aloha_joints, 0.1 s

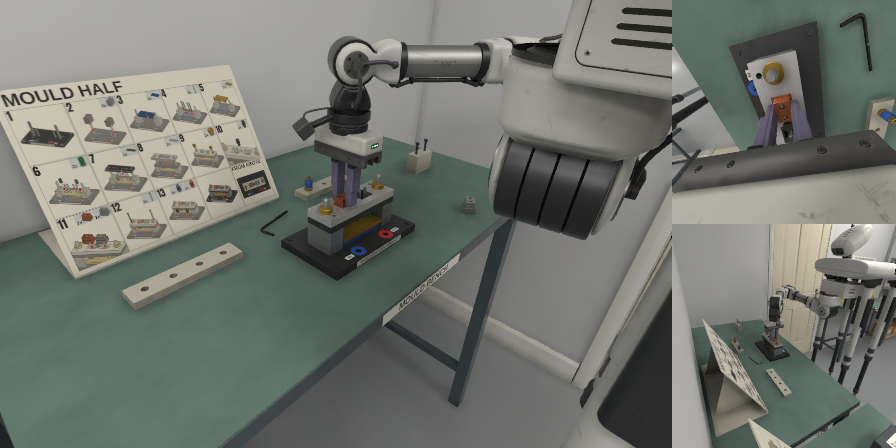R joints 79 97 -84 134 -80 89 -37, 575 -65 99, -1 1 -100, 100 4 -1, 20. Torso joints 673. Base. Camera 138 403 418, 60 -62 -51, -70 -71 4
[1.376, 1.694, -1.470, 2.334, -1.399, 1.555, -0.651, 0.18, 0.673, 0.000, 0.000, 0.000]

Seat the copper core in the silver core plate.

[1.376, 1.693, -1.472, 2.332, -1.399, 1.555, -0.652, 0.32, 0.673, 0.000, 0.000, 0.000]
